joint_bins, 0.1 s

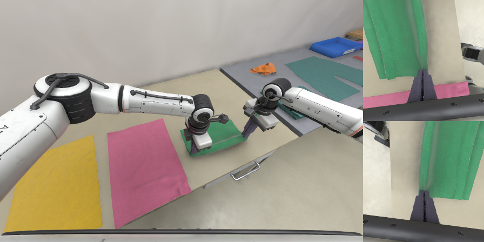R joints 63 49 -73 87 -107 84 -73, 503 -302 852, 2 1 -100, 95 32 2, 2. L joints 84 1 -105 83 84 -75 12, 419 -54 853, 2 0 -100, -95 -32 -2, 3. Torso joints 408. Base. Head 0 50. Camera 147 0 1373, 64 0 -77, 0 -100 0

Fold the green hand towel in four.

132 127 129 127 129 132 127 2 133 128 128 129 132 126 128 9 128 128 128 128 128 128
